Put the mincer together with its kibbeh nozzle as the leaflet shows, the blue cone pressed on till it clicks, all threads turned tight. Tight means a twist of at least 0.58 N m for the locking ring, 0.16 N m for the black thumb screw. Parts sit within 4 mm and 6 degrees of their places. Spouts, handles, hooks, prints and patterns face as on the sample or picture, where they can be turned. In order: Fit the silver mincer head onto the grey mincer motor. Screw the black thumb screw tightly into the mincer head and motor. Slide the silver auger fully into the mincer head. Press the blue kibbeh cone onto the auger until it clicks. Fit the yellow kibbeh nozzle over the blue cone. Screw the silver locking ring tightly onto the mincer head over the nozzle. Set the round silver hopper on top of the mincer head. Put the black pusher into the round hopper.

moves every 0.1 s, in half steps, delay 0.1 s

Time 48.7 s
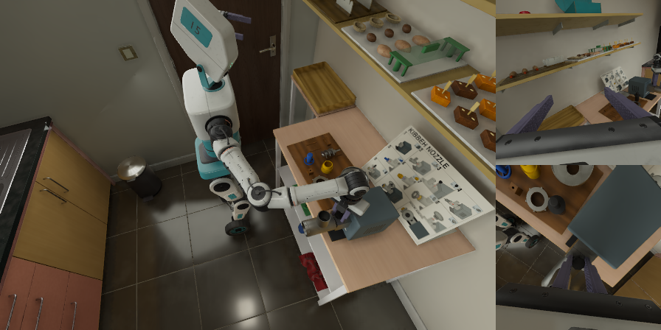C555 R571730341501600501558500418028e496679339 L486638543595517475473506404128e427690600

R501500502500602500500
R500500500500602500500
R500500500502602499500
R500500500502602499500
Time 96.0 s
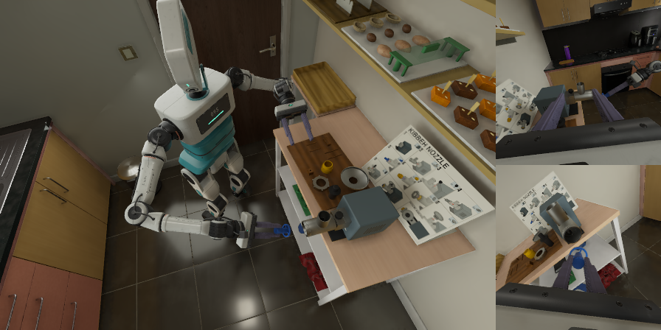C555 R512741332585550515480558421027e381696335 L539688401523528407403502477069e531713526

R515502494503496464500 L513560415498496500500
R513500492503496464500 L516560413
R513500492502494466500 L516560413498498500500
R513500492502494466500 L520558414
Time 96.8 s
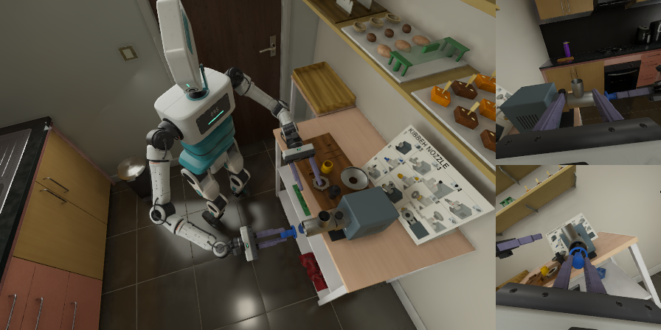C555 R518742328597499524519562424027e390729351 L547715360525526407403501475069e523727492

R527498506501500494500 L528544427
R520498505 L524532445500500500500
R510500503 L515520464500500500500
L508510483
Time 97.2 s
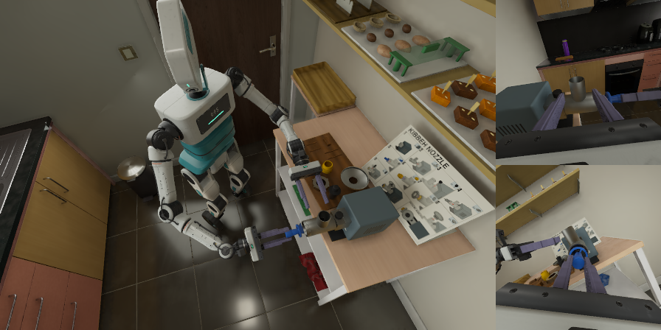C555 R522742329597496524521562424027e395731352 L551723348524526406403501475069e521726483

hold
R500498500 L502498500
hold
hold
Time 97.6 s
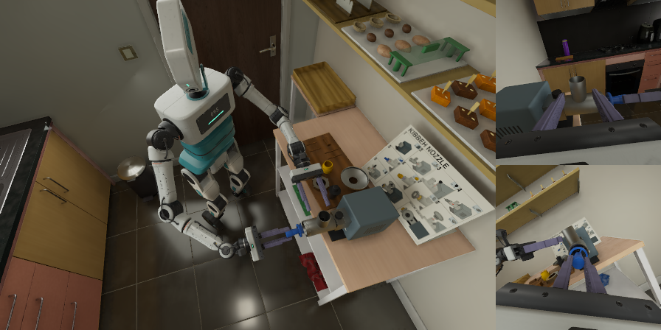C555 R523741329597496524521562424027e395731352 L552723347524526406403500475069e521725482

hold
R512500502
R522500505
R522500505
R516500502 L500502498
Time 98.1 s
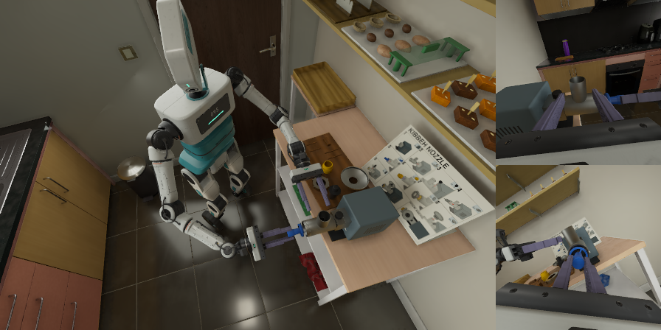C555 R526741330597496524521562424027e398731353 L552723347524526406403500475069e521725481

R514500502 L504506482
R512500504 L509510465
R512500504 L512512455
R514500504 L512512453
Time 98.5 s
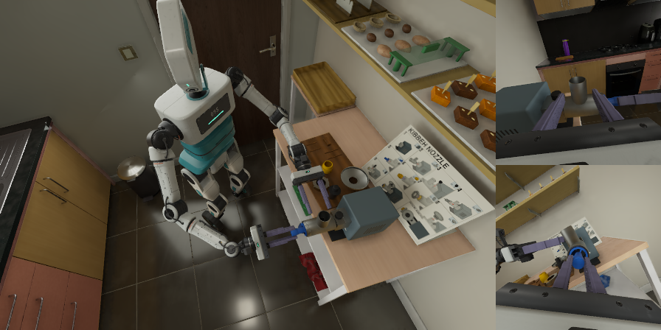C555 R529741330597496524521562424027e401730353 L553725342524526406403500475069e520723475

R520498505 L510510457500500502500
R524498505 L509510465
R524498505 L507504481
R520500505
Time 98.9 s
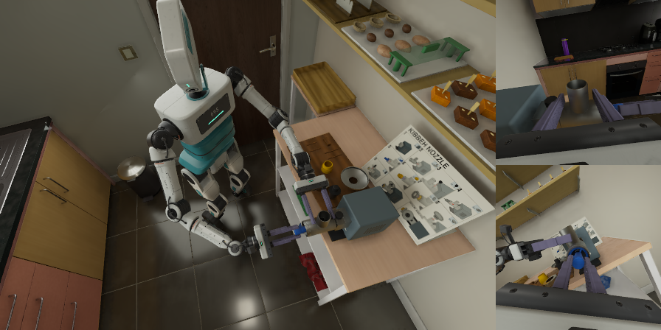C555 R532741331597496524521562424027e404730353 L555727334524526406403499476069e519719469

R512498504
R504500501
hold
L500502500500500500460
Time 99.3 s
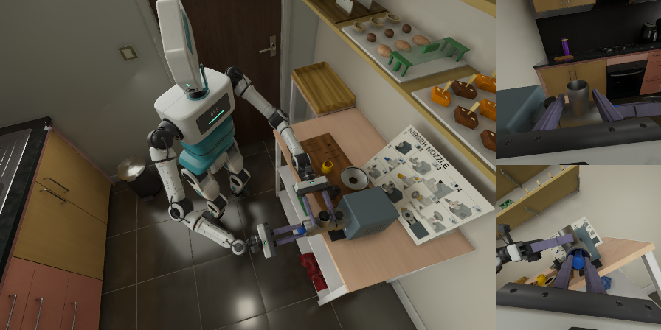C555 R535741332597496524521562424027e406730354 L555727333524526406403499475069e519718468

L500502500500500500460
L500500500500500500460
hold
L500500500500500500460
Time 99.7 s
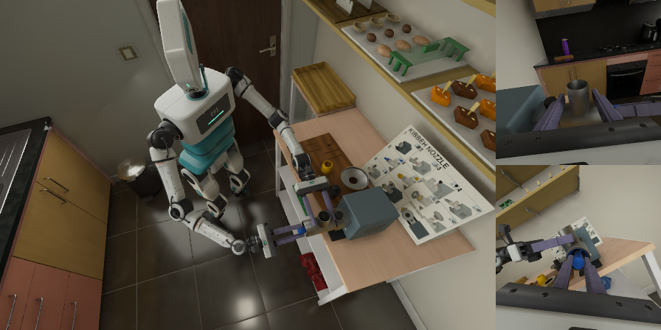C555 R535741332597496524521562424027e406730354 L555727333524526406403499475056e519718468

R500500500 L502500500500500500460
L500500500500500500490
L500500500500500502490
L500500500500500502490
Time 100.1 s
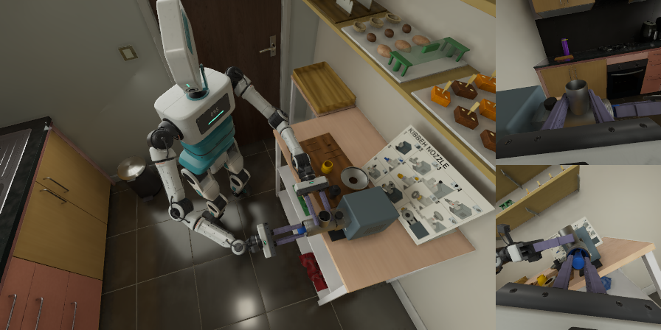C555 R535741332597496524521562424027e406730354 L555727333524526406403501475048e519718468

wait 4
R508500503 L498500500
R515500506 L494500499
R519498507500502502500 L492500499
R521498509 L488500496
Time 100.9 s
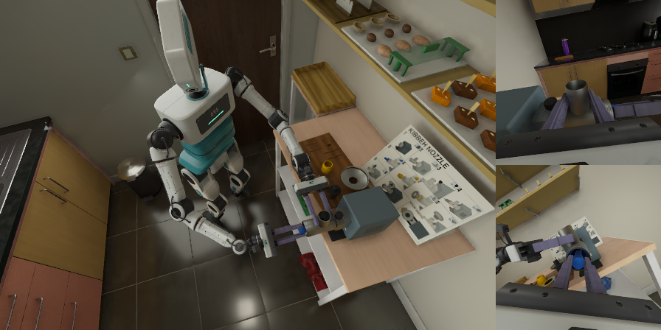C555 R536741332597496524521562424027e407730354 L555727333524526407403502475048e519719468

R529496510 L486500496
R535496513500504502500 L482500496
R536496515 L482500496499502506500
L480500497
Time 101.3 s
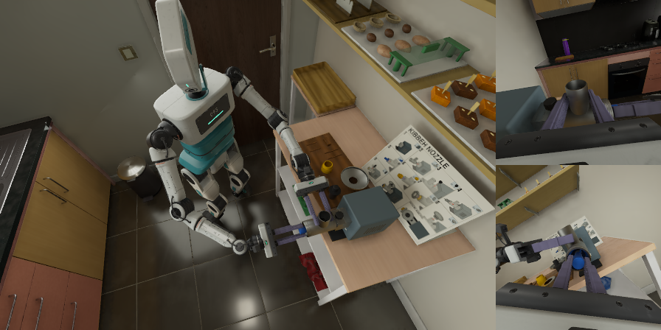C555 R537741332597497524520562424027e408729354 L556727333525526407403502474048e518719468

hold
L478500495
R529494512 L477500493
hold
R527494512
R517494510 L480500495
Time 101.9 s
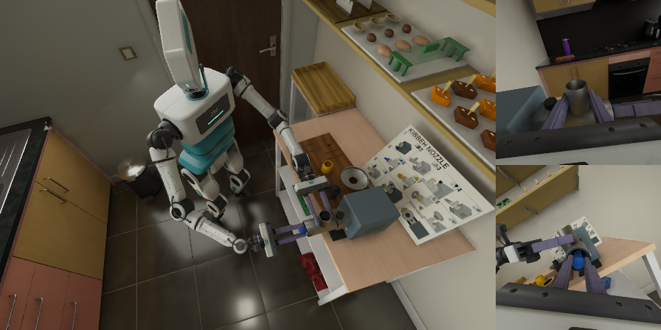C555 R537741332597497523520562424027e408730354 L556727333526526407403503474048e519719468

R507494509 L482500496
R495494505 L486500496e504494501
R484496502 L490500497
R474496497 L494500497
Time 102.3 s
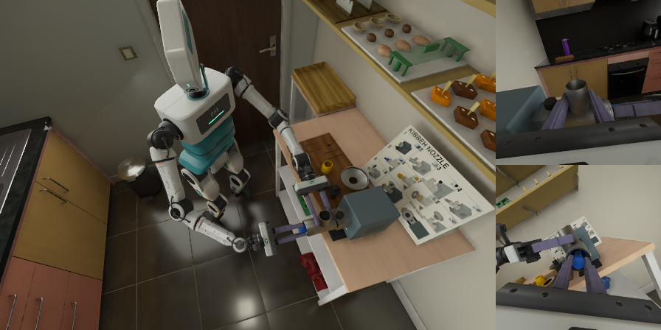C555 R537741333597498522519562424027e406730354 L556727334525526407403502475048e519718469

R473496494
R484496500 L496500497
R496498501500500498500
hold
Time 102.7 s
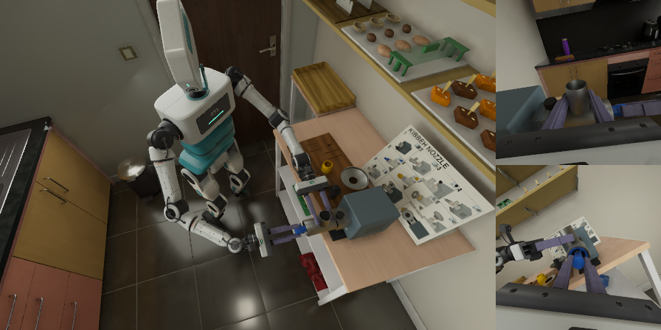C555 R532741332598499522518562424027e401730353 L556727333524526407403501475048e520718469

hold
R510498503
R520498505
R524498505
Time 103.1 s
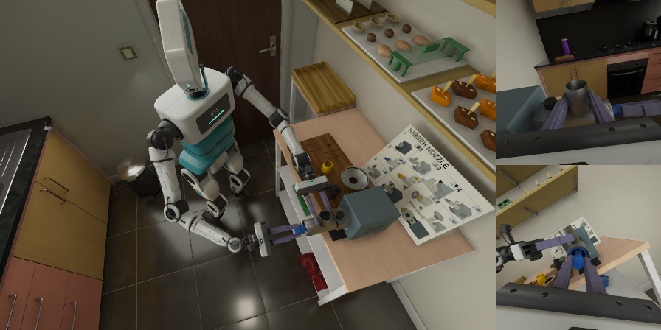C555 R533741332598498522518562424027e403730353 L556727333524526407403501475048e520718469

R520500505
hold
hold
hold
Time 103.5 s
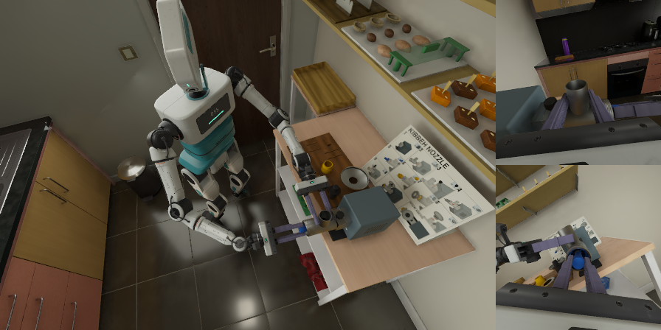C555 R537741333598498522518562424027e406730354 L556727333524526407403501475048e520718469

R500500500500500500512 L494500497499502504521
hold
hold
hold
hold
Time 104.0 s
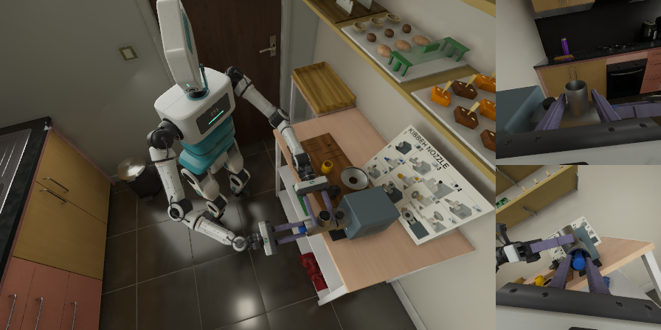C555 R537741333598498522518562424039e406730354 L555727333523526406403501476069e520717468

hold
hold
hold
R480500495 L496496518
R459500492498498502500 L491490539
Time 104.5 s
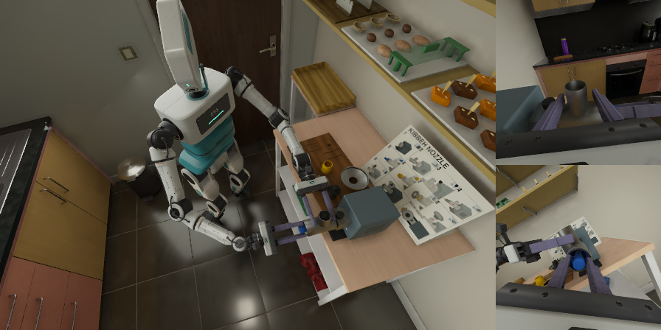C555 R536741333598498522518562424039e404730354 L555727333523526406403500476069e520718470

R446500493493498507500 L487484553
R446500499488498515500 L486478557
R449500503483498524500 L486474561
R455500508478498527530 L486466563
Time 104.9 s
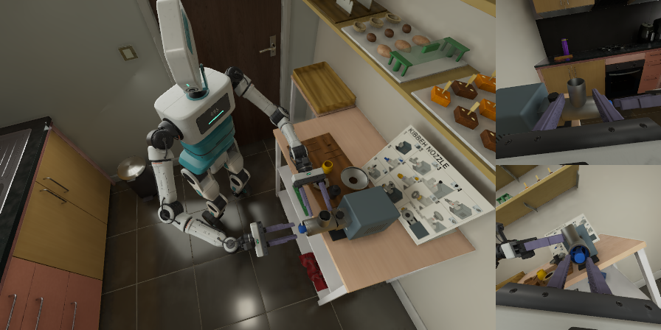C555 R525741332597508522514558420039e390724347 L552723345523526406403500476069e522724482

R456498510478498529500 L487452569500498500500
R456498510478498529500 L486440575
R455498508476498529500 L486434577
R455500508478498529500 L486432577500500502500
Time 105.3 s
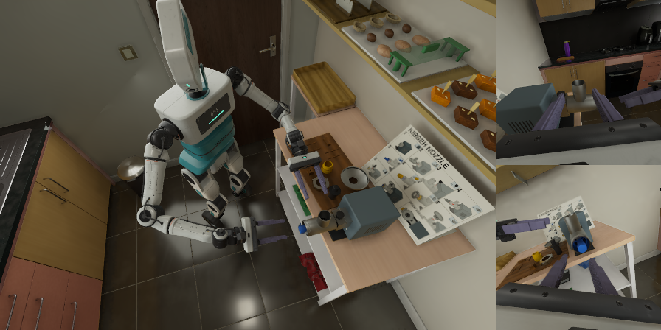C555 R516740333593529520504547412065e382711340 L550714359524526407403500475069e524725491

R455498506478498529500 L485434579
R453498508478498529500 L484434579e525472558
R453498508478498529500 L484434579502500500500
R453498506480498530500 L485434581
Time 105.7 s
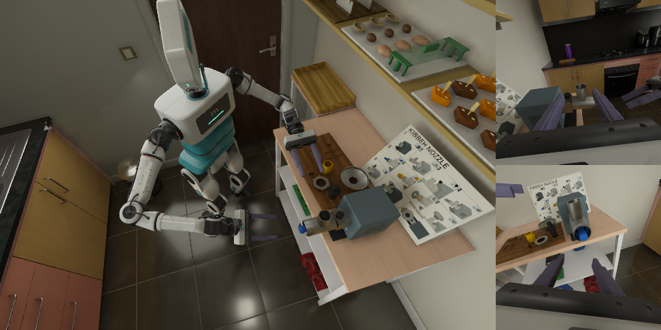C555 R506740335584552514497531405069e375695335 L546699376524526407403499474069e529721503

R453498504480498532500 L483436582
R453498506478498531500e499470496 L483438582
R457496506478498527500 L483438582502502500500
R459496503481498524500 L483440582
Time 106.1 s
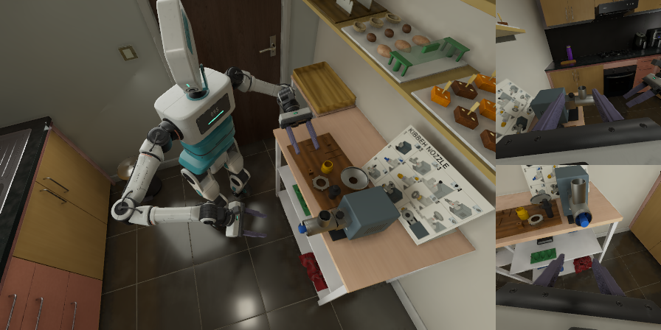C555 R494739337568573503493511401069e373686334 L542684397525527407403500474069e533711519

R467498502485498520500 L481440584
R480498501490498515500 L481440584
R492498503 L479440584500500498500
L478442586
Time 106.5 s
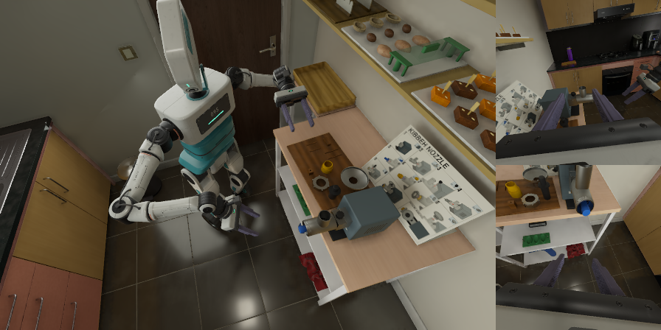C555 R488739337558581496493500400069e374685334 L538671415525528407403500474069e532702534

L477444586
R500500500 L476444588500500498500
L474444587498498498500
L472446587498498498500e474490541
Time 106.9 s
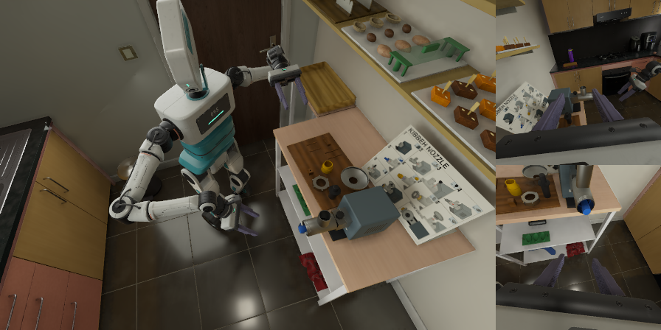C555 R488738337558581496493500400069e374685334 L533660432526528407403502474069e528695546

L470448587498496498500e488504517
L468448587496494497500
L464450586495494495500
L460452586495492495500
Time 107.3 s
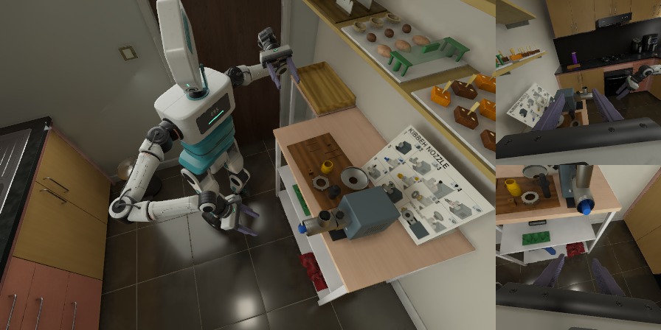C555 R488738337558581496493500400069e374685334 L527649451530525408405503470069e524695551

L461456582493490495500
L462462574493490495500
L471470555494492497500
L479478536496494497500
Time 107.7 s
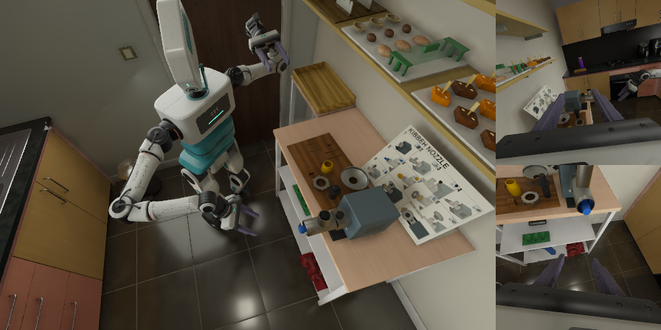C555 R488739337558581496493500400069e374685334 L519641469538519409407506463069e524692553

L487488519
L495496507498500500500
hold
hold
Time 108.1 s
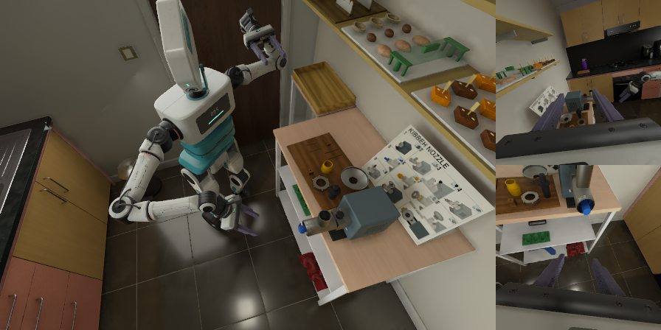C555 R488739337558581496493500400069e374685334 L516638474541517410409506460069e523690554

B500500501
B501500506
B503500517
B504500529
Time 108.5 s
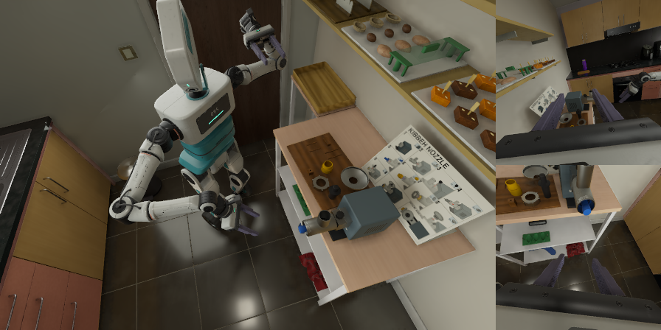C555 R489738337558581497494500400069e375685334 L515638474541517410409506459069e523690555

B506500541
R502500502 L500500502 B507500551
B509501560
B510501566
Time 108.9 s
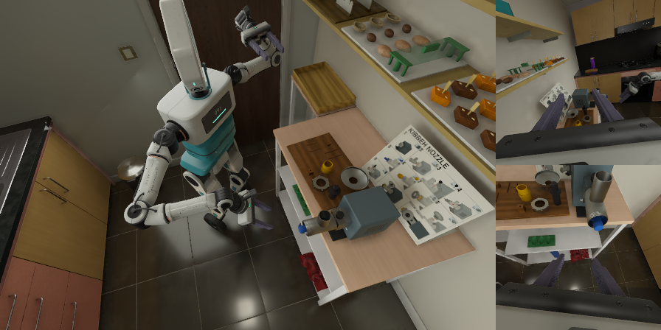C555 R506738345558581504506500400069e393685328 L516638484551517416414506449069e514690565

R502500501 L501500503 B510501572
L499500502500498500500 B510501575
B511501576
B511500575
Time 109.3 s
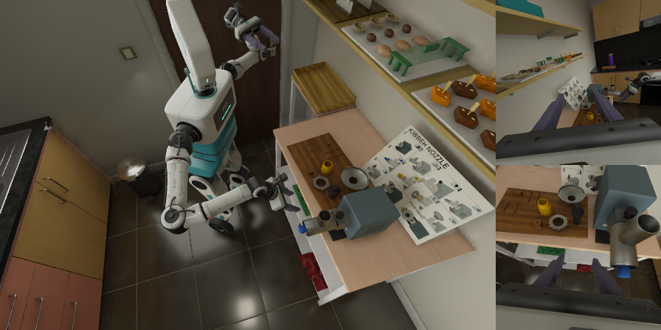C555 R534739365556581516527500404069e427685324 L513638503569517429428506431069e494690581

B510500573
B510501568
L500500500 B509501561
B508500553
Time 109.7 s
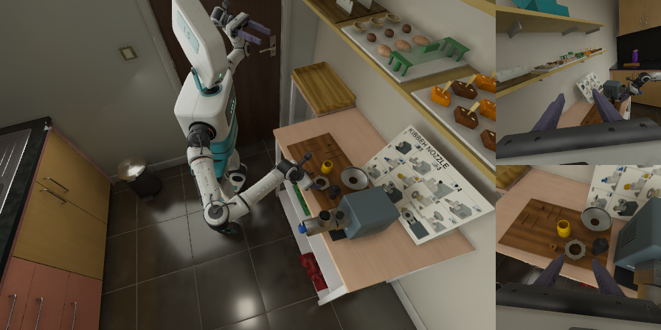C555 R557739391551581528548500412069e462685327 L506638521583517447445506417069e470690593

B506500543
B504500533
R499500499 B503500521
L501500499 B501500509
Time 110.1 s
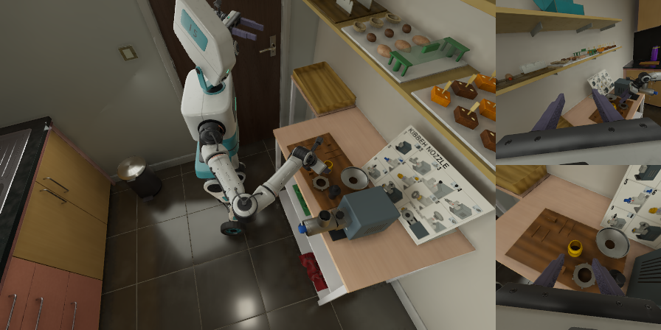C555 R569739411546581535560500420069e485685334 L500638532590517459458506410069e452690598

R499500496 L503500497500502500500
hold
hold
L500500500
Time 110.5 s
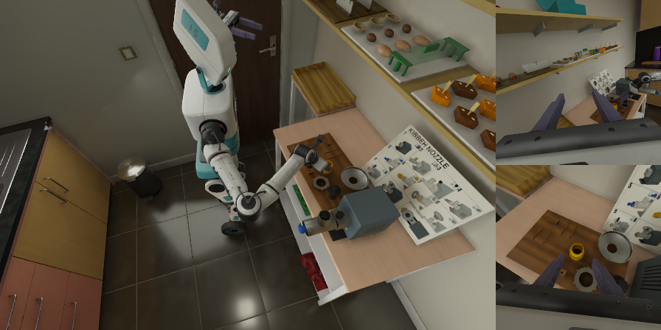C555 R569738411546581536561500421069e485685333 L499638532590517459458506410069e453690597

hold
hold
R508514509
R519528518
R527542527500502500500
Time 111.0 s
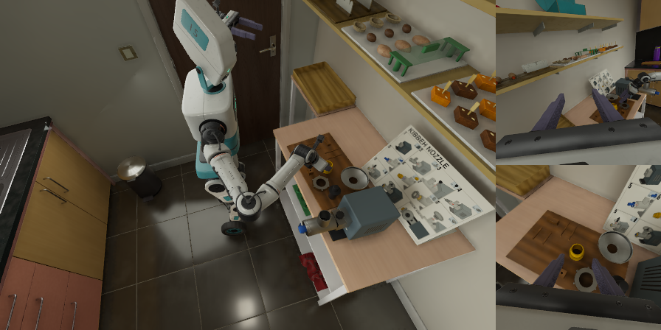C555 R570740412546581536561500421069e486685334 L499638532590517459458506410069e452690597

R531550529
R529548527
R524542521
R520534517
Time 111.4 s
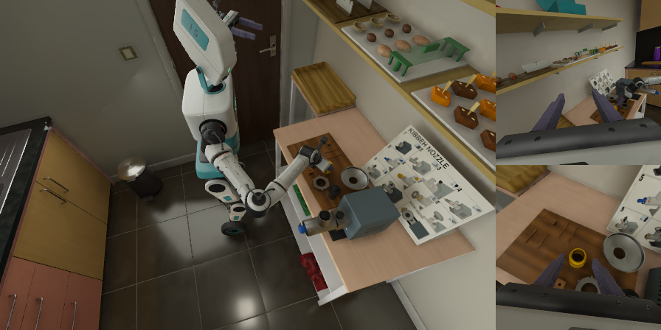C555 R576750418546581535560500420069e493690339 L499638532590517459458506410069e452690598

R515526511
R508516506
hold
hold
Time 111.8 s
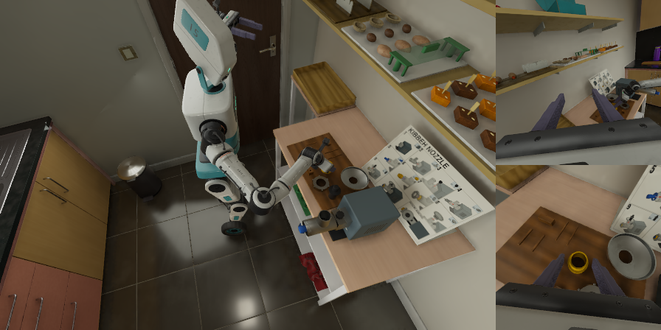C555 R579756420547581535560500420069e496693342 L499638532590517459458506410069e452690598

R500498500500502500460
R500500500500502500460
R500500500500500500460
R500500500
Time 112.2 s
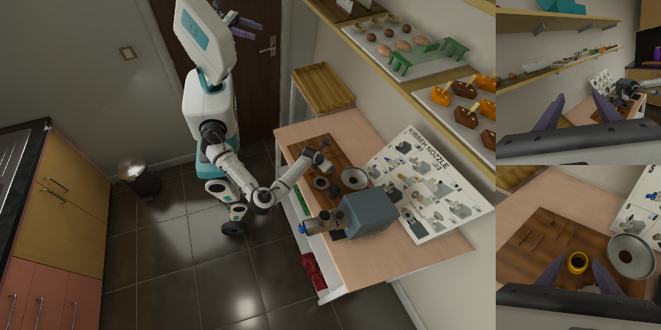C555 R579756420547581535559500420069e496693342 L499638532590517459458506410069e452690598

R502498499500500500460
R500498500500500500490
R500500500500500500490
R500500500500500500490
hold
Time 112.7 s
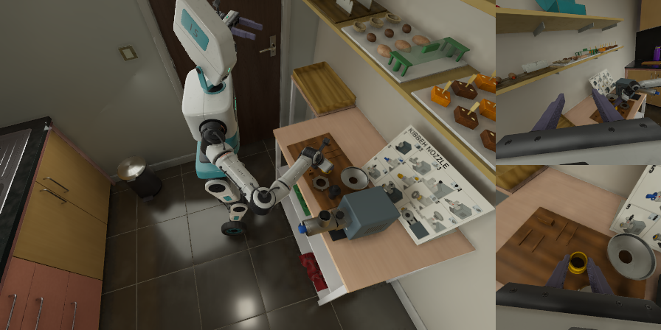C555 R579756420547581535560500420043e496693342 L499638532590517459458506410069e452690598

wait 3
R500478500
R499456498499500498500
R495444491497498497500
R488444484496494493500
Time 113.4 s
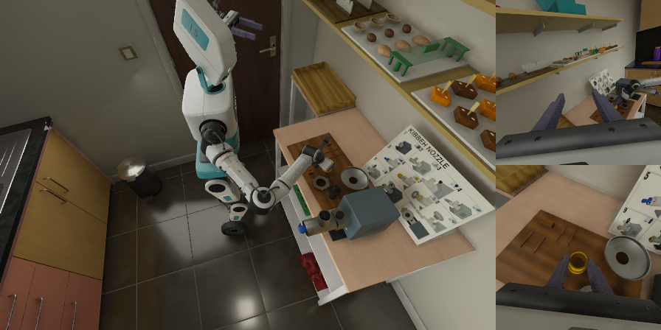C555 R579749420547581534560499420043e496690341 L499638532590517459458506410069e452690598

R477454464492488485500
R465470448487484479500
R459482441485482473500
R456490438485482473500
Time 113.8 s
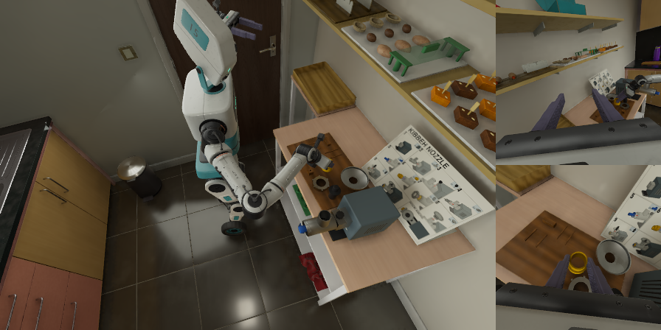C555 R574741413553578534565488425043e487687335 L499638532590517459458506410069e452690597

R449498436485480473500
R444500432485480473500
R438502432485480473500
R434504430485480473500
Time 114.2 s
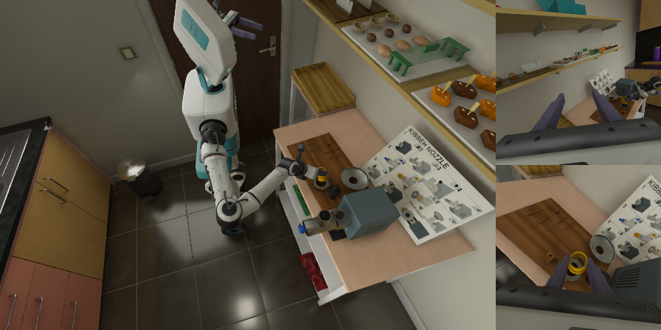C555 R562740397565568534570462440043e459679325 L499638532590517459458506410069e452690597

R433508429486480472500e383450496
R431510427486480472500
R430510429486480472500
R430510429488480474500
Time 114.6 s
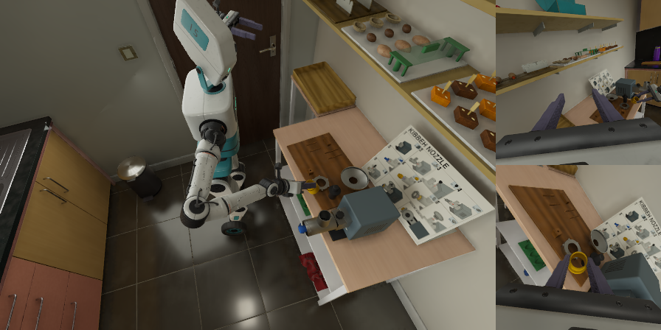C555 R548741383572558537569444454043e440670325 L499638532590517459458506410069e452690598

R434508430486480472500
R435508432486478472500
R436508433486478472500
R441508435486478472500
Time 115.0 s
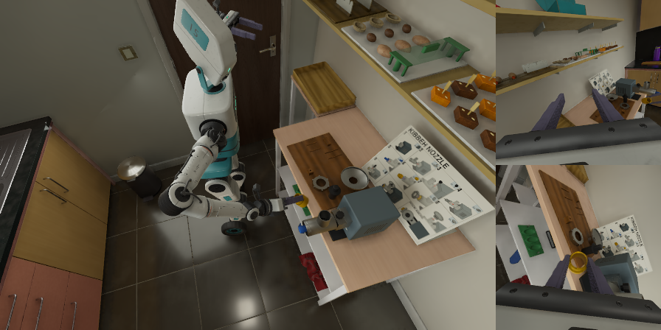C555 R531744365578545544560424473043e431655330 L499638532590517459458506410069e452690598

R446508438486480472500
R449508441488480474500
R454504442489480472500
R463500445488480471500
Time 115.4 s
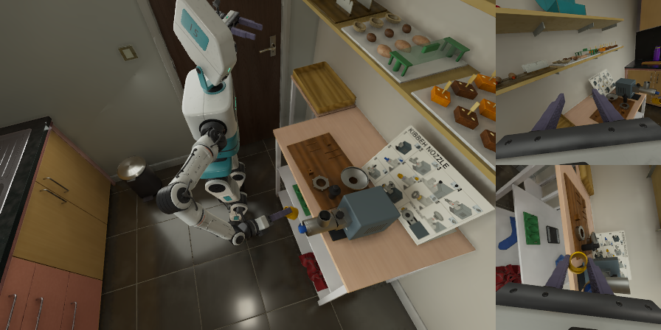C555 R520745353579535551547413488043e431656329 L499638532590517459458506410069e452690597

R476496452486480472500
R489494457486480472500
R497492460486480472500
R497492460486480472500
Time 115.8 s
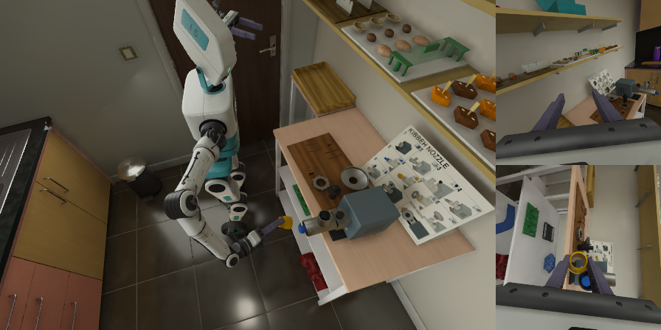C555 R514745340576523561525403505043e437665326 L499638532590517459458506410069e452690598

R497490460486482472500
R496492461486482472500
R498492462488482474500
R504494468489484475500
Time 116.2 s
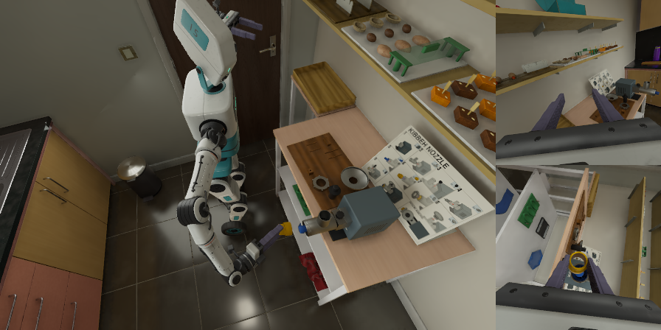C555 R513743333571515569505402517043e443672324 L499638532590517459458506410069e452690598

R515496484492490485500
R524496497498496494500
R521496503
R513500502
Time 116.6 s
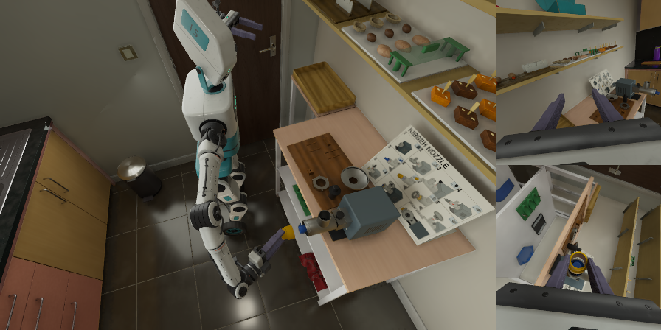C555 R516742328566511574492403522043e451678324 L499638532590517459458506410069e452690598

hold
hold
hold
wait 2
R514500504
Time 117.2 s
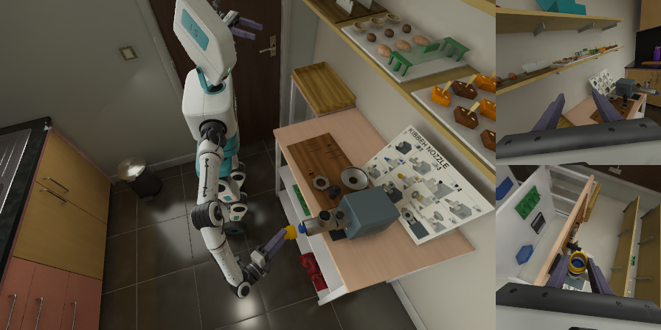C555 R517742329566511574492403522043e451679324 L499638532590517459458506410069e452690598

R527500506
R532500509
R531498508
R527498506
